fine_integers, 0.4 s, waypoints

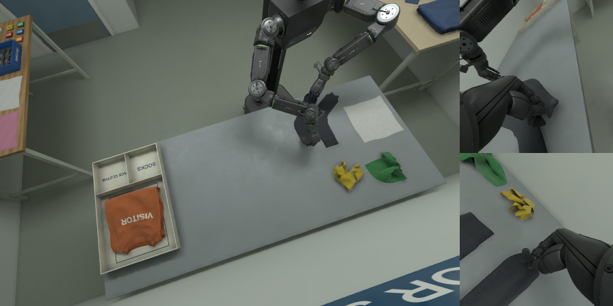R 636 -256 88, 0 0 -100, 98 -19 0, 0, tips 13 32 105, 18 44 106, 3 43 107, -10 39 103, -23 40 92. L 386 -65 90, 0 0 -100, -39 92 0, 0, tips 13 -33 106, 18 -43 106, 3 -40 104, -11 -38 102, -23 -40 92. Base. Camera 843 -826 1187, -34 12 -93, 51 86 -7
63592,-25589,8843,-24234,-19964,-30,0,1270,3211,10497,1815,4449,10612,315,4253,10703,-1011,3874,10252,-2273,3953,9205,38608,-6490,9047,-6265,30766,-26,0,1274,-3295,10552,1845,-4322,10587,317,-3966,10448,-1068,-3770,10247,-2348,-4022,9218,0,0,0

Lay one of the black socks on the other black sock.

66270,-16694,8577,-24614,-19481,28,0,1951,7588,7442,1485,1864,9122,482,2600,9680,-1009,3940,10248,-2264,3950,9205,41904,3432,8719,-5682,30865,19,0,2021,-7862,7311,1424,-1651,9022,457,-2857,9803,-1066,-3846,10243,-2332,-4060,9214,-2,5,0
